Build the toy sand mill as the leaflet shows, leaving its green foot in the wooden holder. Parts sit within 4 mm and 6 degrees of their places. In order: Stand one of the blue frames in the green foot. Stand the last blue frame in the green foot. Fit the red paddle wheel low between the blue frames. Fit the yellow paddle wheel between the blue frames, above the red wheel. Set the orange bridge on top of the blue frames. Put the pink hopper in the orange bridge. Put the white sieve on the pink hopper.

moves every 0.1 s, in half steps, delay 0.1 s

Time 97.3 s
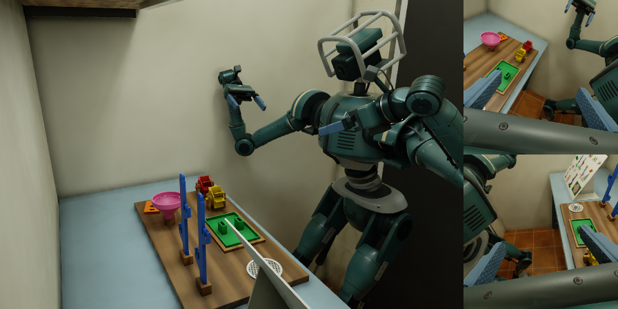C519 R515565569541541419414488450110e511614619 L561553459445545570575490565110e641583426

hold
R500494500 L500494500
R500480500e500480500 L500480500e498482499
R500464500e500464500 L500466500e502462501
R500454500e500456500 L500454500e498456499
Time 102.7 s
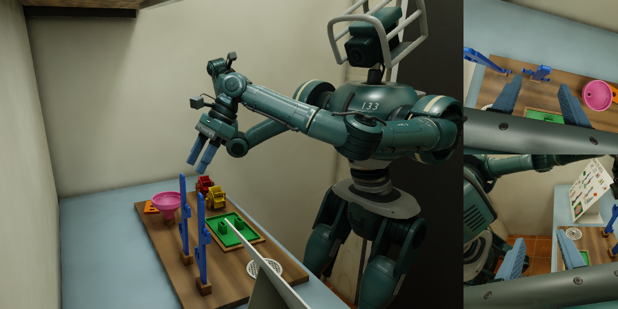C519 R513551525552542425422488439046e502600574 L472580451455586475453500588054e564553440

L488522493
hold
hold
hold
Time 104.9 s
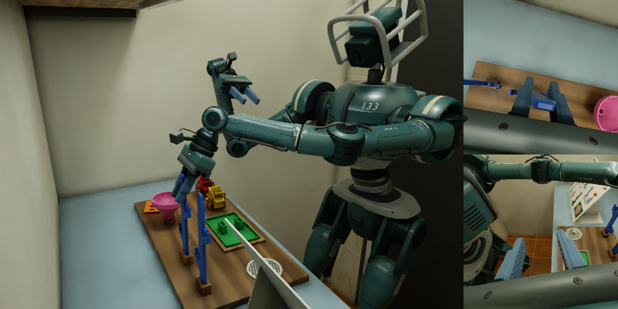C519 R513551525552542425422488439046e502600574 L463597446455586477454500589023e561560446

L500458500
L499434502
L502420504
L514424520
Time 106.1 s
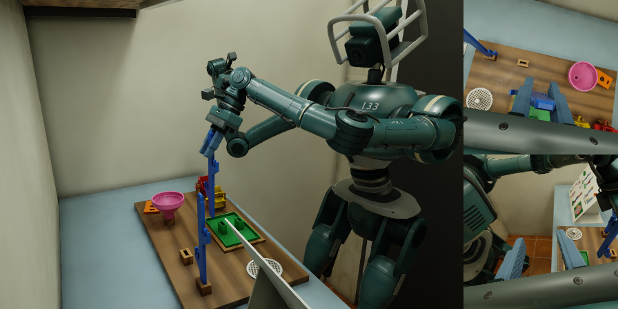C519 R513551525552542425422488439046e502600574 L481576471454586477455500589023e563553442

L524502535
L511502516
L504500505
L500500500
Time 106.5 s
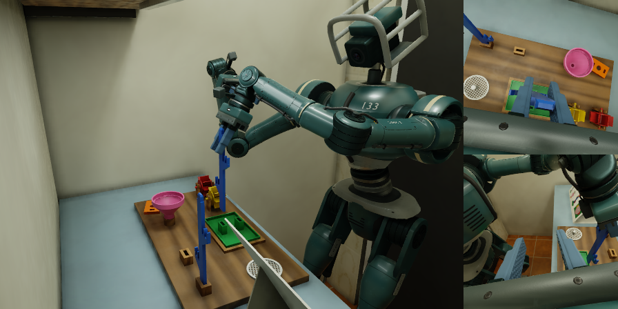C519 R513551525552542425422488439046e502600574 L486577479454586477455500589023e563553443

hold
L500502500
L499512502
L497526501
L497536501
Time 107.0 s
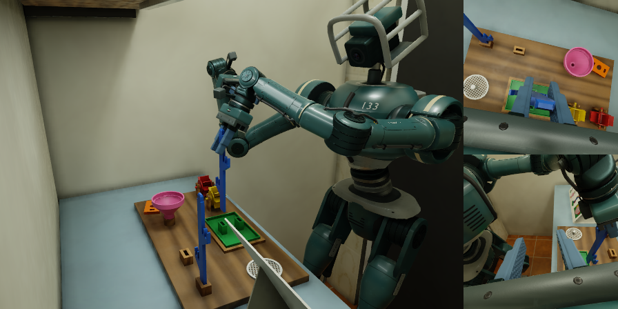C519 R513551525552542425422488439046e502600574 L486579480454586477455500589023e563555443

L498536499
L499532502
L499524502
L500520500
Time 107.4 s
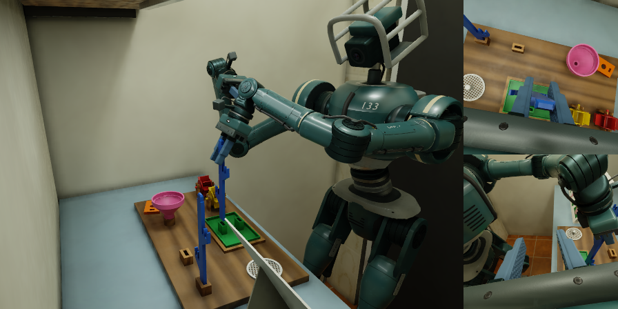C519 R513551525552542425422488439046e502600574 L486585480454586477455500589023e563558442

L500520500
L500526500
L500530500
L502530501
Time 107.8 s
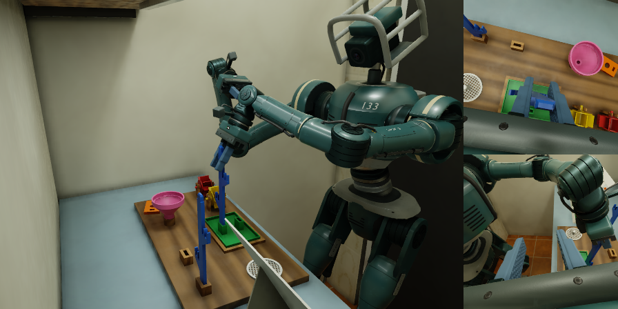C519 R513551525552542425422488439046e502600574 L486591480454586477455500589023e563561442

L502526501
hold
L500504500
hold
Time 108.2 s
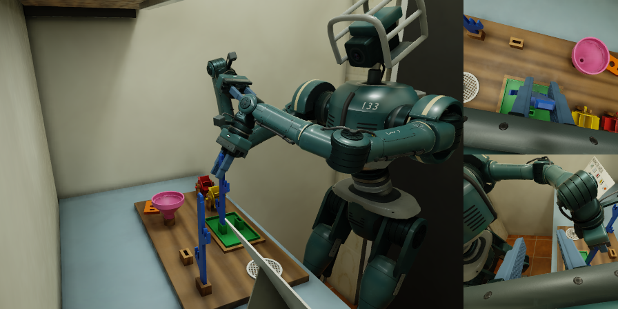C519 R513551525552542425422488439046e502600574 L486595480454586477455500589023e563563441

hold
L500504500500500500518
hold
hold
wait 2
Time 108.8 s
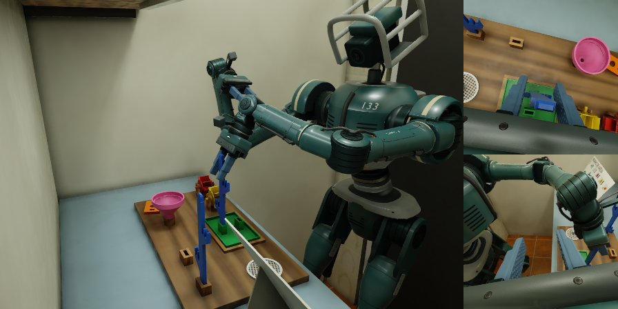C519 R513551525552542425422488439046e502600574 L486596480454586477455500589041e563563441

hold
hold
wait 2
R494506499501506498500e504504514 L500478500
R485514498504514498500e507506532 L500454500
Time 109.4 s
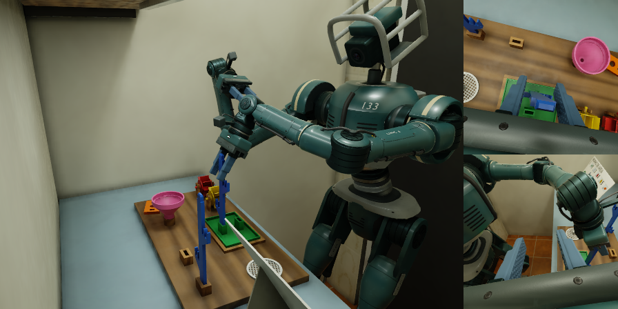C519 R513551525552542425422488439046e502600574 L486596480454586477455500589041e563563441

R478522498509522496500e512506551 L500428500
R472528497512528495500e517504566 L500414493500500500513
R468532495512532495500e521500578 L500424461
R466534494513534494500e524494584 L503450425
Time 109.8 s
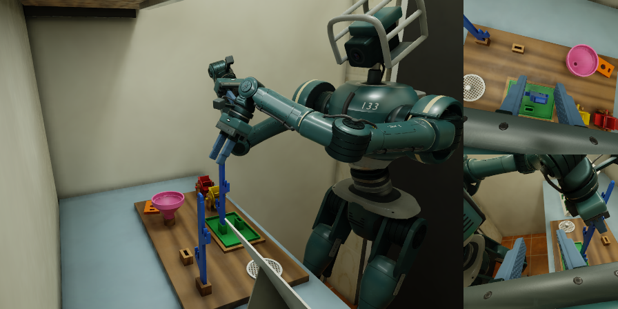C519 R508555525541545420413493451046e505601584 L486581479454586477455500589042e563555442

R465536493513536494500e528486586 L502476399
R464534495513536494500e528480579 L503496393
R464534497513534494500e523486555 L503504390501500498500
R466534498513534494500 L503504390
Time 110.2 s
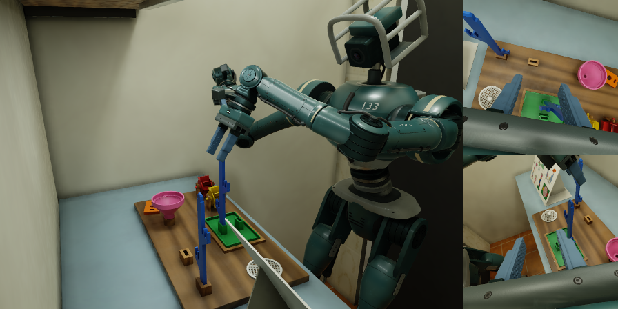C519 R501563523521551417403501476046e510598602 L486575459454586477455500589054e569553431

R466536498513534494500 L504502388
R466536498513534494500 L503504390
R466534498512534495500 L497510398
R465536500512536495500 L494520413
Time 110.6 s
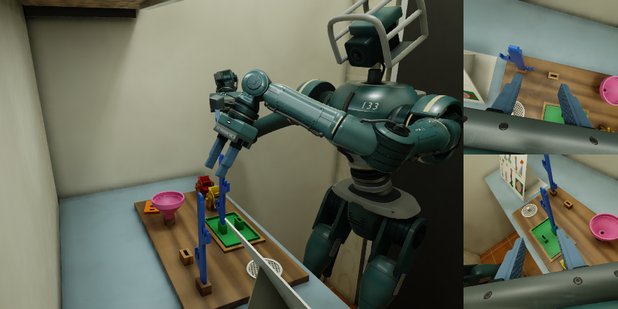C519 R492572523501560420400508505046e514597609 L487576432455586478455500589054e578555420

R465536500513534494500 L489528444
R465534500513534494500 L485530475
R467534501513534494500 L488518493
R468536502513534494500
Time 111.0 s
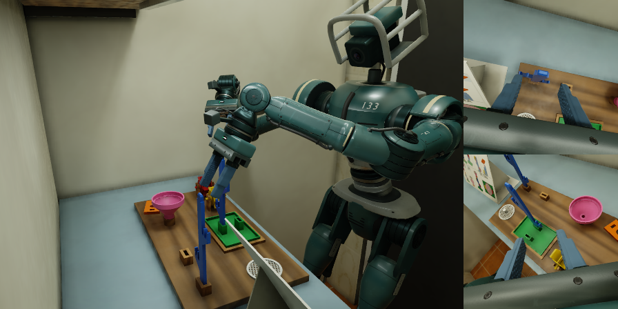C519 R485579523483568428406510532046e515594612 L485582422455586478455500589054e579558419

R468534502513536494500 L500500500
R467534501513536494500e488492493
R466536503513534494500e487496487
R467536504513534494500e485498482
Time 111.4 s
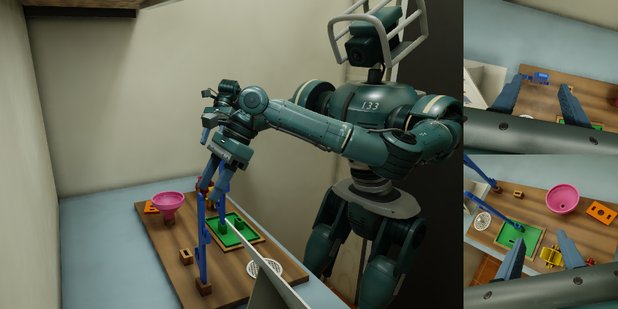C519 R478586523471574440416510554046e513592611 L485582422455586477455500589054e579558419

R469534505513534494500
R470534503513534494500
R470534503515534495500
R470534503515534495500
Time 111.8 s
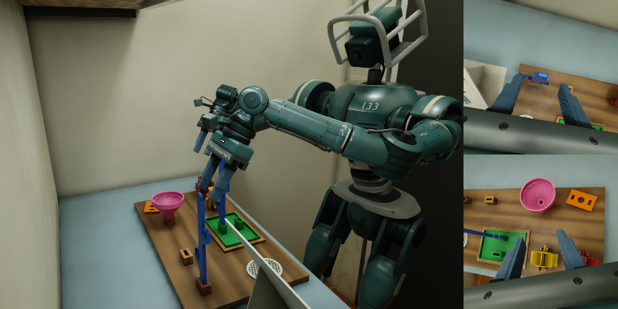C519 R471595524460582459436507576046e508592605 L485582422455586477455500589054e579558419

R473532503512532495500
R476530502510530494500e486500473
R482522503508524495500e488492486
R488514505505516499500e491490492
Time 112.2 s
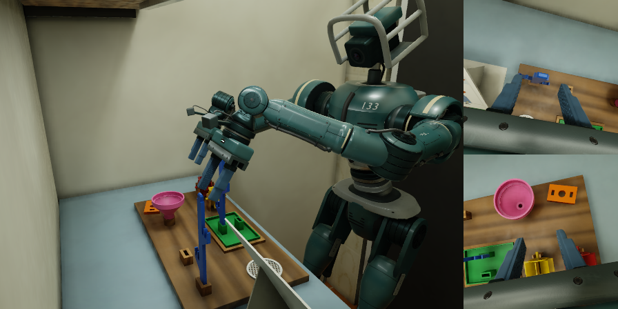C519 R465602524456587477456502590046e505592599 L484582422455586477455500589054e579558419

R495506501e495494497
R497502501
R500500500500500500500
hold
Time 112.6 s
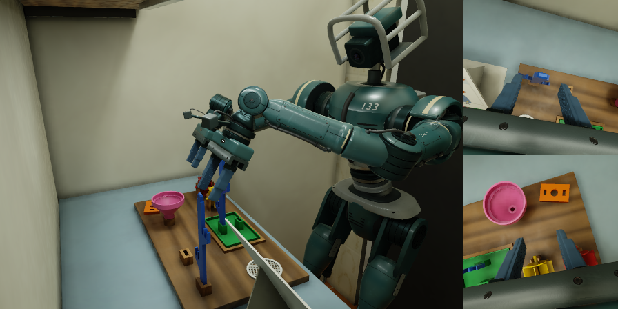C519 R464603525455587480460500592046e505592599 L485582422455586477455500589054e579558419

L498504499
L490524494501500498500
L480546491501500498483
L478546489
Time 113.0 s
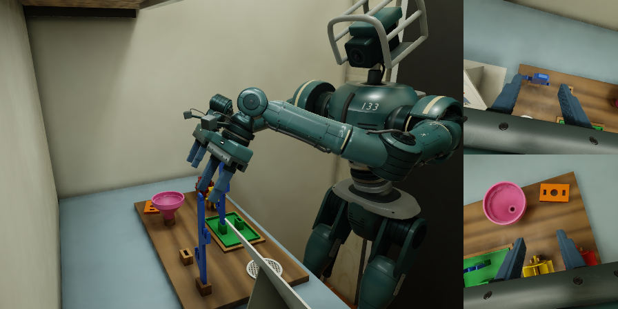C519 R464603525455587481460500592046e505592599 L484584421455587478455500589054e578559420

L483534493
L486528492
L486528492
L487526495
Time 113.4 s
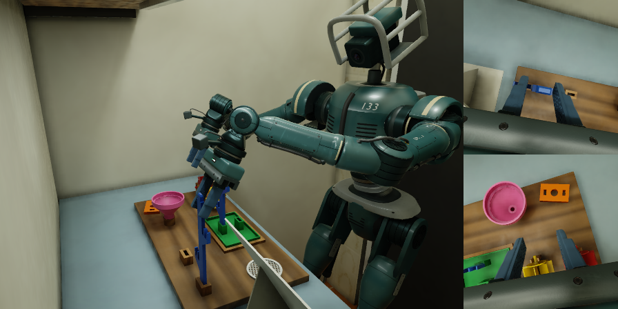C519 R464603525455587480460500592046e505592599 L480592419456587478455500589037e576562422

L489522496
L495512497
hold
hold
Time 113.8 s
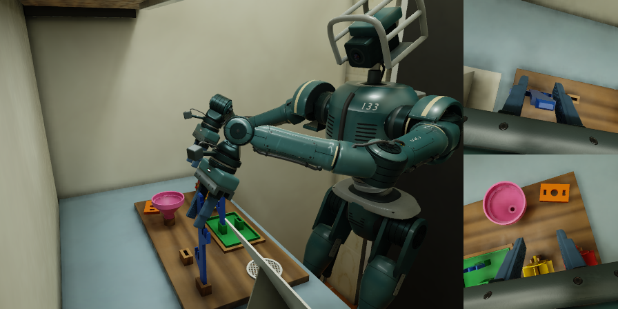C519 R464603525455587480460500592046e505592599 L478597418456587478455500589037e575564423

L500500500500498500463
hold
hold
hold
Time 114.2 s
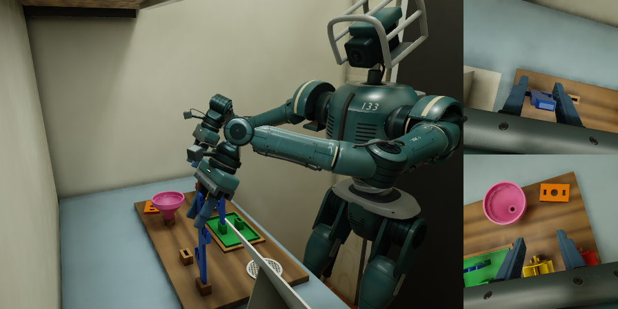C519 R464603525455587480460500592046e505592599 L478597418456587477454500589033e575564423

hold
hold
hold
hold
L500480500
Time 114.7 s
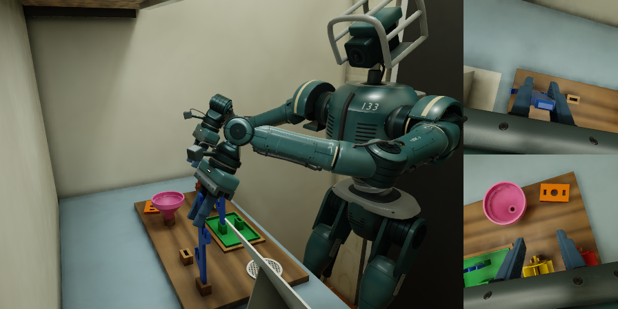C519 R464603525455587480460500592046e505592599 L478597418456587477454500589023e575564423

L500458500
L499434502
L502418504
L518422517
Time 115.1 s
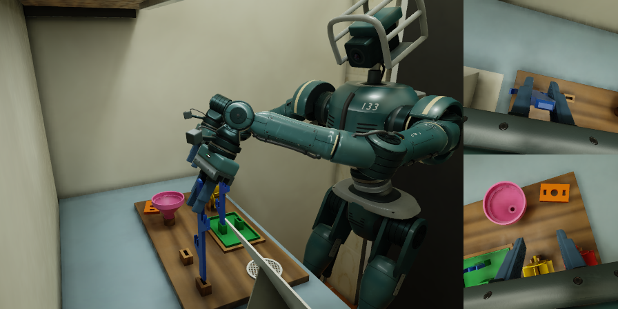C519 R464603525455587480460500592046e505592599 L478584418456587478455500589023e574557425

L538438534
R500500500 L555464552
L567484568e527514470
L571496577501502498500
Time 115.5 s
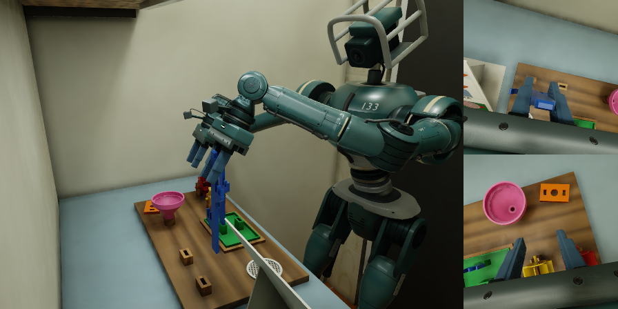C519 R464603525455587480460500592046e505592599 L489575429455586477455500589023e579555419

L567498579
L558500586
L545502592
L529504601e476484525
